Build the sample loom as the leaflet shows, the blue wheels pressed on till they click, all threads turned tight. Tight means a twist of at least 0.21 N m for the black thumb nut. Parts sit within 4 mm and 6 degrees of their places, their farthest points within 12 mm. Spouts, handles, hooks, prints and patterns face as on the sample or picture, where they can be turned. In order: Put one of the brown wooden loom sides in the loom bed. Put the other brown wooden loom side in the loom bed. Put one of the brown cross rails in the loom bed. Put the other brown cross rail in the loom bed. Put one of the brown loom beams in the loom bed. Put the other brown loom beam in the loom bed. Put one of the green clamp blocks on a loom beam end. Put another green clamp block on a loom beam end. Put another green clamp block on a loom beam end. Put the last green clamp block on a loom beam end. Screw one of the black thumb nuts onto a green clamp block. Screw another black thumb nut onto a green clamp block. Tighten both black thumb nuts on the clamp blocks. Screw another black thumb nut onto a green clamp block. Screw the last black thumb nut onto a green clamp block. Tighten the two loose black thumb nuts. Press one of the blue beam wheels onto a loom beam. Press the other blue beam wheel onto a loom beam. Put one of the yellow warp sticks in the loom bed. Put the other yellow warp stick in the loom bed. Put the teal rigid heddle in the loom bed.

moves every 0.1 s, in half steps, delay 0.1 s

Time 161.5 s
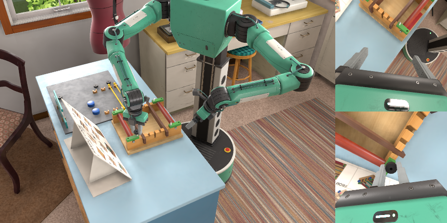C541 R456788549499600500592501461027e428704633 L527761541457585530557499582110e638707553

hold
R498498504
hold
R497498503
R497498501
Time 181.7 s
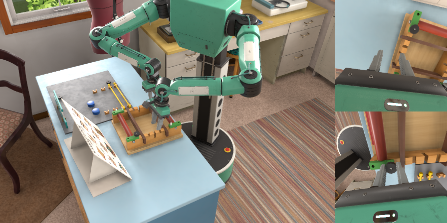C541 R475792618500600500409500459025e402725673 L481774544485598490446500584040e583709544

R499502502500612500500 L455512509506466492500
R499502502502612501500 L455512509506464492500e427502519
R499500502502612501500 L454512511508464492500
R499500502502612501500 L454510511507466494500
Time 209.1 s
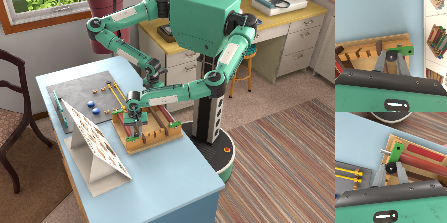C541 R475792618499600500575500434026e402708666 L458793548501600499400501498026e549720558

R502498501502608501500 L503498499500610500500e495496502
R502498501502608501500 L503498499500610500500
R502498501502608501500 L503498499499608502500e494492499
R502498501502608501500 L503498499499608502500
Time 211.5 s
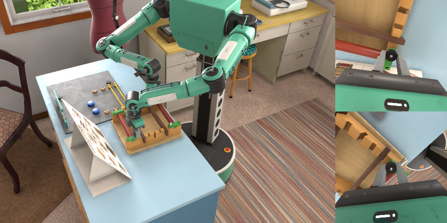C541 R474793618499600500521500598025e409745682 L458793547501600500551499414027e547714557

R504498502500512500500 L504498500500512500500
R504498502500524500500 L504498500500524500500
R504498502500528500500 L504498500500528500500
R501500503502526501500e503502499 L506498501500524500500
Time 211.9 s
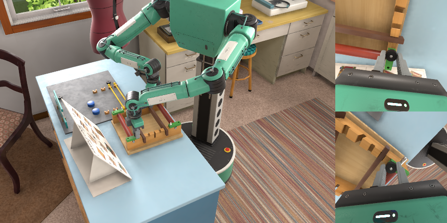C541 R475793618500600500531500595026e409746683 L458793548501600500541500409027e547714557

L504498500498514499500
R503498503500508500500 L505498498498506499500
hold
hold
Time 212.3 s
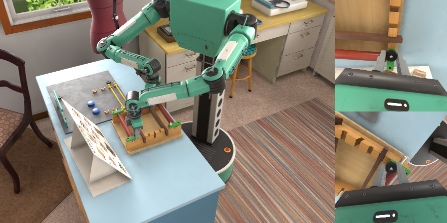C541 R475793618500600500538500592026e409746683 L458793548501600500533499406026e547714557

L505498498500500500510
L505498498500500500506
hold
L503498503
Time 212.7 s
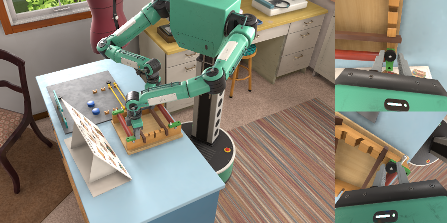C541 R475793618500600500539500592026e409746683 L458793547501600500533500406033e547714557

L503498503500492500500
L504498502500454500500
L502496501498414499500e496502505
L502496501498394499500
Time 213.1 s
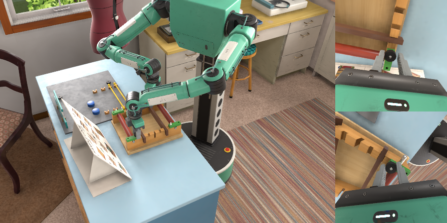C541 R475793618500600500539500592026e409746683 L458793547501600500554499416032e547715557

L501496503500398500500e494502504
L503498503500436500500
L504498502500476500500
hold
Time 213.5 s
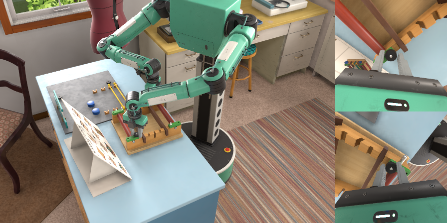C541 R475793618499600500539500592026e409746683 L458793547501600500591499460032e547714557

L504498502500500500492
hold
L504498502500502500492
hold
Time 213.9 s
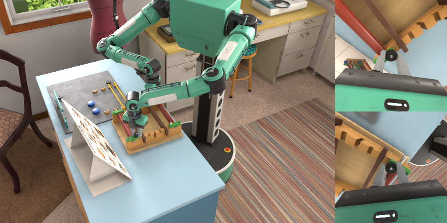C541 R475793618500600500539500592026e409746683 L458793547501600500592499460027e547714557

L504498502500502500492
L504498502500512500500
L504498502500524500500
L504498502500526500500
L504498502500524500500
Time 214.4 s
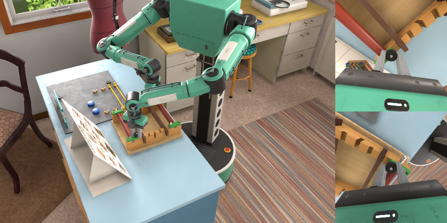C541 R475793618500600500539500592026e409746683 L458793547501600500588499453026e547715557

hold
L504498502498506499500
hold
hold
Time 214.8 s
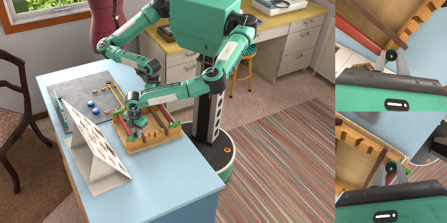C541 R475793618500600500539501592026e409746683 L458793547501600500582499443026e547715557

L504498502500512500500
L504498502500522500500
L504498502500524500500
L504498502500524500500
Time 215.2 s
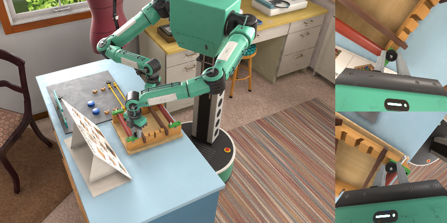C541 R475793618500600500539501592026e409746683 L458793547501600500578499437025e547715557

L504498502500518500500
hold
hold
R503498503502500501510 L504498502500504500510
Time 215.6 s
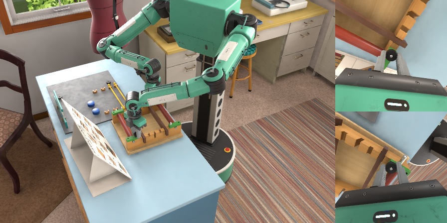C541 R475793618500600500539501592026e409746683 L458793547501600500571499430025e547715557

R503498503502500501507 L504498502500504500507
R502498501
L504498502
R503498499500494500500 L504496502
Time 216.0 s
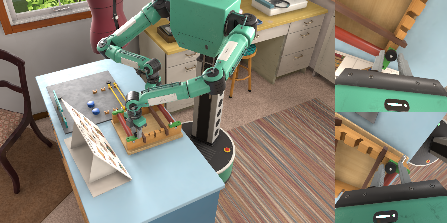C541 R475793619499600500539500592033e409746683 L458793547501600500570499429032e547715557

R503498499498454499500 L504482502e496486498
R502498501498412499500 L509466499501496498500
R501498503499392502500 L525460498503484497500
R502498501499390502500e486462483 L542466498507472494500
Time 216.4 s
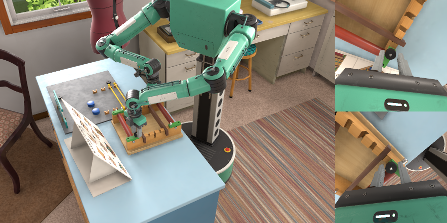C541 R474793618500600500507500600033e408743682 L459790547502600500571499429032e548712556

R504498500500390500500 L554470497509466493500
R503498499500390500500 L556476496509464493500
R502500501500388500500e487462484 L555480498509464493500
R501498503500388500500 L553480499509464495540
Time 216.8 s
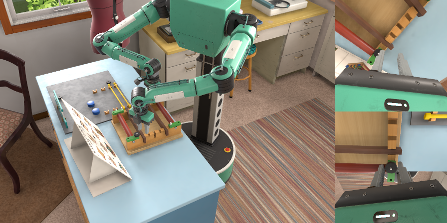C541 R475793618499600500432500573033e405736678 L469784546505600507585499448032e556709552

R501498503500390500500 L554480497511464496540
R504496502500396500500 L554480497512464497540
R503482499500434500500e493470486 L554480497512464497540e548494486
R498468506500474500500 L552480496512466497523
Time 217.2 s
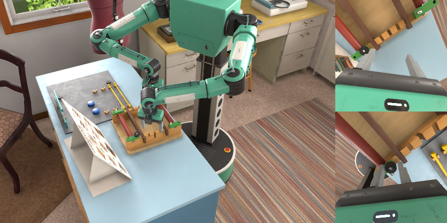C541 R475793618500600500400500501033e403729676 L480780546505599516596499473086e568709548

R475466528500484500500 L551480498512466498500
R447474553500478500500 L550480500512464498500
R431492570500470500500 L550480500512464498500
R424506576500466500506 L548478499511464500500
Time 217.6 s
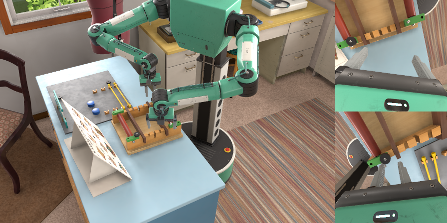C541 R469786623500600500402500481033e398722682 L491776545501597525600499499109e581708545

R423514578500464500500e476466612 L549480497511464500500
R424516576502466501500e482466612 L550480495512464503500
R425518574502466501500e489464613 L548480494512466503500
R426518575500464500500 L550480495512466503500
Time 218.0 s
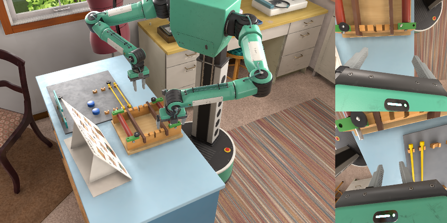C541 R452789640500600500410500456039e392715708 L501772544492594532596499527109e596708544

R424516576499464502500 L547480496511464505500
R424518576499464502500 L547480496511464505500e570494508
R425516574500464500500 L547480496510464507500e571490511
R424518576500466500500 L549480493508464506500
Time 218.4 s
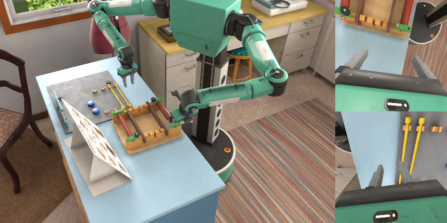C541 R435793656500600500425500434039e393708733 L511768543480591536586499551109e612707545

R424518576500466500500 L549480493508466506500
R425516574500464500500 L546480494509466508500
R425516574499464502500 L542482494508468508500
R425516574499464502500 L537484494506472507500
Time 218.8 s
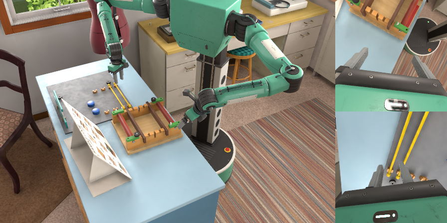C541 R419797673500600501445501417039e400701753 L521763542466587534569499572109e628706549

R432516567502468501500 L526488496505482504500
R442514558502472501500 L516494498503490503500
R459508541500480500500 L507498499
R476504525499488502500 L503498499500498500500
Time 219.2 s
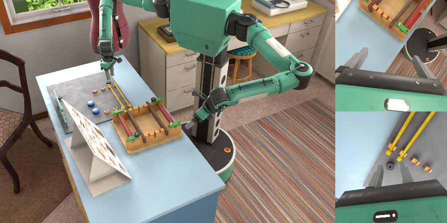C541 R404801687500600501466501406039e406696765 L527761541457585531558499582109e637705553

R491502511
hold
R502498501500500500500
hold
hold
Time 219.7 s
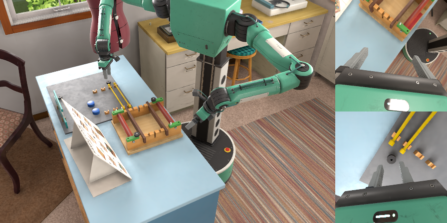C541 R400802691499600501471501404039e407694767 L527761540457585531557499582109e638705553

hold
hold
hold
R504498500
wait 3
R502512501
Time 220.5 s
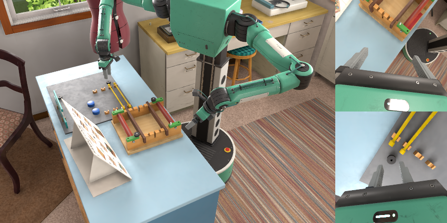C541 R401801690499600501471501404039e407694767 L527761540457585531557499582109e638705553

R500528500
R500542500
R501546503
R502540501
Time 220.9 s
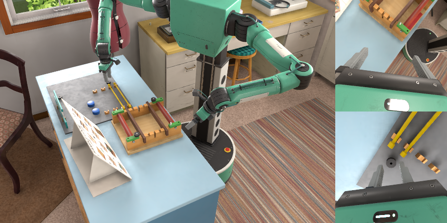C541 R400809690499600501471501404039e405696764 L527761540457585531557499582109e638705553

R502526501
R502514501
R501504503
hold
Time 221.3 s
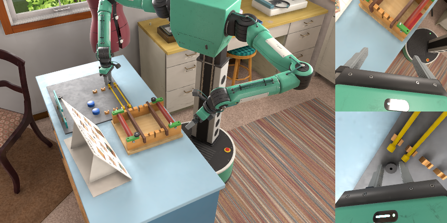C541 R400814690499600501471501404039e403699761 L527761540457585531557499582109e638705553

R502498501500500500461
hold
hold
hold
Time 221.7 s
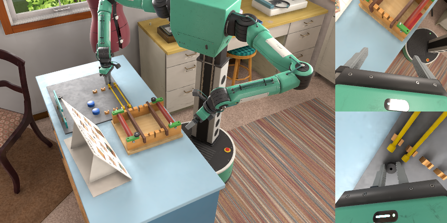C541 R400814690499600501471501404025e403699760 L527761540457585531557499582109e638705553

R502494501
R504482500500498500500
R506464496500496500500
R519442480500490500500
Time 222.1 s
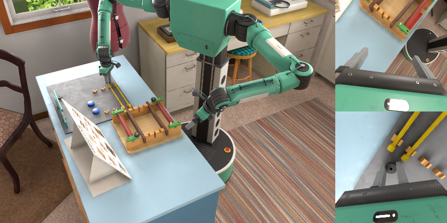C541 R401812690500600501472501404025e404698761 L527761540457585531557499582109e638705553

R535430459500480500500
R552440440500472500500
R563456425500466500500
R568472418500462500500e464526432
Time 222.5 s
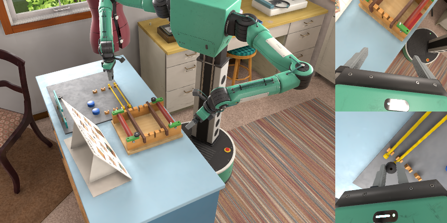C541 R409799680499600501488501401025e403697761 L527761541457585531557499582109e638705553

R568482418500462500500e462526416
R567486420498462499500e466526407
R569490421498462499500 L503498503
R569488421500462500500
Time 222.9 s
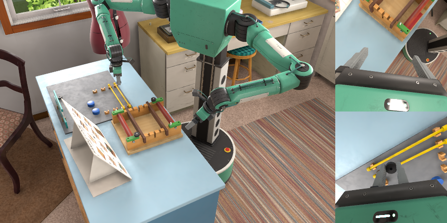C541 R423795662499600501516501401025e396703744 L527761540457585531557499582109e638705553

R570488419500462500500
R568488418498462499500
R568488418498464499500e492520381
R567488420500464500500e498514377
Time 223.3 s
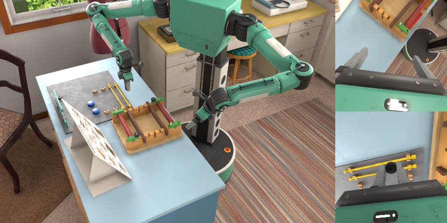C541 R438793643499600500544501410025e392710721 L527761540457585531557499582109e638705553

R567488420500462500500e506514379
R567488420498462499500e515514383
R567488420498462499500e521510385
R567486420500462500500
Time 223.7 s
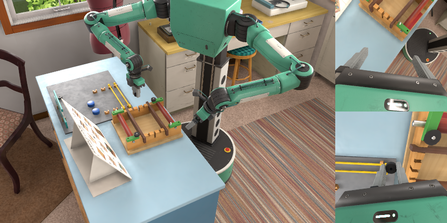C541 R452791625499600500567501426025e393713696 L527761540457585531557499582109e638705553

R567488420500462500500
R567488420498462499500
R566488422498462499500
R566488422498464499500
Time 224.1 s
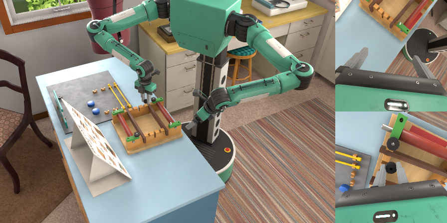C541 R467789607499600500585501448025e400714672 L527761540457585531557499582109e638705553

R567488420498464499500
R566488422498462499500e561492409
R566488422500462500500
R564488421500462500500
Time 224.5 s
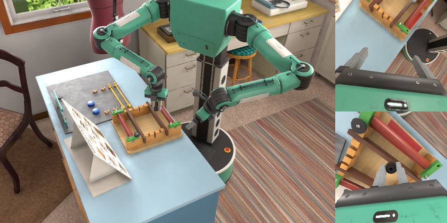C541 R481786589499600500597501474025e412713651 L527761540457585531557499582109e638705553

R564490423498462499500
R559494429498466499500
R549498441498472499500
R534504460498480499500
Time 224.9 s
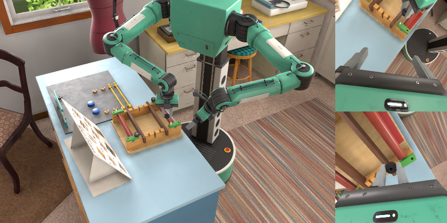C541 R495785573499600501600501500025e426713636 L527761540457585531557499582109e638705553

R518508479498490499500
R507506494498496499500
hold
hold
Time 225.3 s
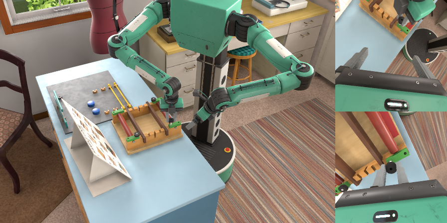C541 R498787568499600500600501508025e433714631 L527761540457585531557499582109e638705553

hold
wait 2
R498498504
R496498505
hold
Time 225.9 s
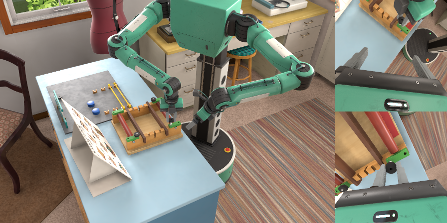C541 R498787568499600500600501508025e433714631 L527761540457585531557499582109e638705553

hold
hold
R499502502
R499508502
R499510502
